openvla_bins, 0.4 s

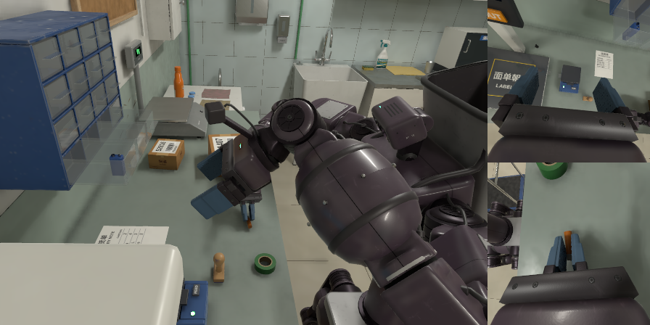R 16 180 1084, 10 95 -29, -98 5 -17, 13. L -59 39 530, -81 52 27, -3 -51 86, 94. Camera 733, 4 -86 -50

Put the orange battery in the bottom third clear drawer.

122 74 95 140 147 143 0 128 128 128 128 128 128 254
